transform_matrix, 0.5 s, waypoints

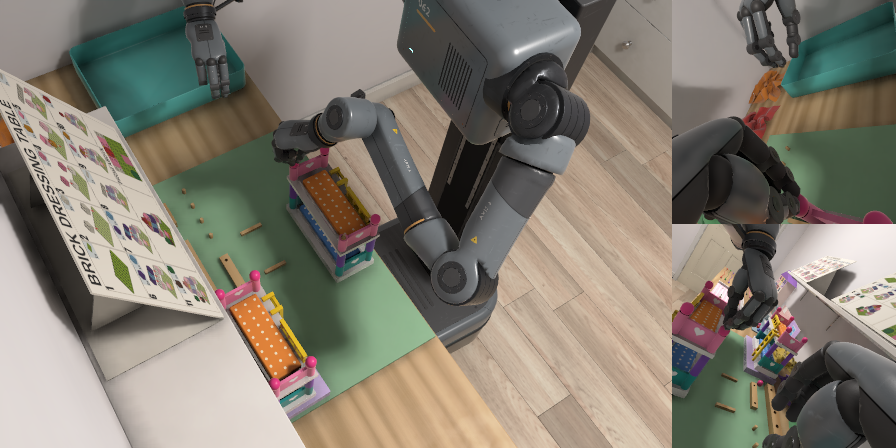R 426 -314 249, 10 32 -94, 27 90 34, 22, tips 17 28 123, 25 66 124, 6 66 124, -13 40 66. L 358 -101 220, 1 -1 -100, -69 72 -1, 0, tips 17 -42 123, 24 -54 125, 6 -48 124, -13 -41 63. Base. Camera 763 646 1415, -29 -41 -86, -87 49 6
right matrix: -0.957 0.271 0.099 0.426 0.289 0.901 0.324 -0.314 -0.001 0.339 -0.941 0.249; gripper: 0.022; thumb: 0.017 0.028 0.123; index: 0.025 0.066 0.124; middle: 0.006 0.066 0.124; ring: -0.013 0.040 0.066
left matrix: -0.724 -0.689 0.008 0.358 -0.689 0.724 -0.010 -0.101 0.001 -0.012 -1.000 0.220; gripper: 0.000; thumb: 0.017 -0.042 0.123; index: 0.024 -0.054 0.125; middle: 0.006 -0.048 0.124; ring: -0.013 -0.041 0.063
base: 0.000 0.000 0.000

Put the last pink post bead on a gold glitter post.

right matrix: -0.957 0.272 0.098 0.427 0.289 0.901 0.325 -0.314 0.000 0.339 -0.941 0.248; ring: -0.013 0.040 0.067
left matrix: -0.724 -0.690 0.005 0.360 -0.690 0.724 -0.008 -0.102 0.001 -0.009 -1.000 0.249; thumb: 0.017 -0.050 0.120; index: 0.024 -0.050 0.123; middle: 0.006 -0.047 0.122
